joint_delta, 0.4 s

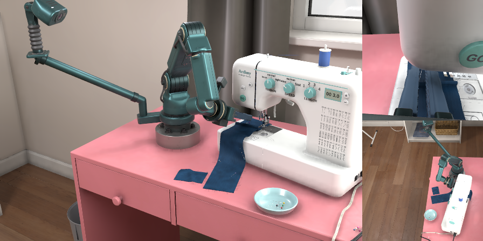R joints -10 35 120 60 77 24, 108 196 103, -49 77 -41, 85 53 0, 9. Camera 1266 -214 587, -91 16 -37, 19 98 -3

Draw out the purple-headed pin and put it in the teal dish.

R472533505529473469501
